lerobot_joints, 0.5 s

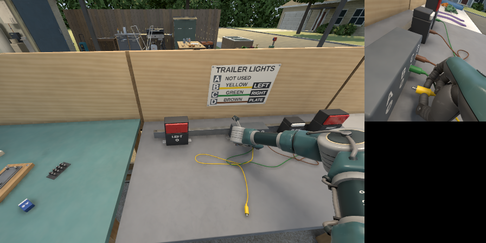R joints 91 47 -124 77 -136 76 -30, 644 -438 31, 40 -20 -90, -5 -98 20, 2, tips 18 34 106, 18 57 108, 7 45 63, -10 42 56, -22 42 51. Torso joints 677. Base. Camera 140 -12 592, 79 -6 -60, -8 -100 0
{"j1.pos": 91.2, "j2.pos": 46.6, "j3.pos": -124.5, "j4.pos": 77.0, "j5.pos": -136.1, "j6.pos": 76.0, "j7.pos": -30.1, "grip.pos": 2, "thumb_x.pos": 18.2, "thumb_y.pos": 33.8, "thumb_z.pos": 106.3, "index_x.pos": 18.4, "index_y.pos": 57.1, "index_z.pos": 108.1, "middle_x.pos": 6.6, "middle_y.pos": 44.9, "middle_z.pos": 63.3, "ring_x.pos": -10.5, "ring_y.pos": 42.1, "ring_z.pos": 56.2, "little_x.pos": -22.0, "little_y.pos": 41.6, "little_z.pos": 51.2, "t1.pos": 676.7, "forward.pos": 0.0, "left.pos": 0.0, "turn_left.pos": 0.0}

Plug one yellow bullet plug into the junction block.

{"j1.pos": 89.5, "j2.pos": 42.9, "j3.pos": -123.2, "j4.pos": 70.0, "j5.pos": -134.1, "j6.pos": 75.0, "j7.pos": -31.3, "grip.pos": 0, "thumb_x.pos": 18.4, "thumb_y.pos": 40.9, "thumb_z.pos": 102.9, "index_x.pos": 19.5, "index_y.pos": 49.6, "index_z.pos": 104.3, "middle_x.pos": 6.6, "middle_y.pos": 44.8, "middle_z.pos": 63.7, "ring_x.pos": -10.2, "ring_y.pos": 41.9, "ring_z.pos": 56.4, "little_x.pos": -21.4, "little_y.pos": 41.1, "little_z.pos": 51.7, "t1.pos": 676.7, "forward.pos": 0.0, "left.pos": 0.0, "turn_left.pos": 0.0}
